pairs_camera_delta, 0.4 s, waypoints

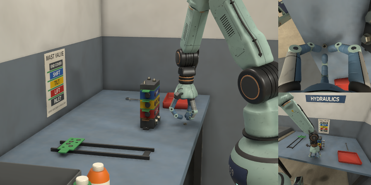R 188 107 1717, 0 98 22, -54 -18 82, 19, tips 0 -18 133, 16 9 133, -15 9 133. Base. Camera 505, 0 -98 -22

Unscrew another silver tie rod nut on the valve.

position x=-12 y=-93 z=-16 rotation rx=+0.7 ry=+28.5 rz=+6.5 grip=-1 thumb thumb_x=+0 thumb_y=+0 thumb_z=+0 index index_x=+0 index_y=+0 index_z=+0 middle middle_x=+0 middle_y=+0 middle_z=+0 | base forward=+0 left=+0 turn_left=+0.0
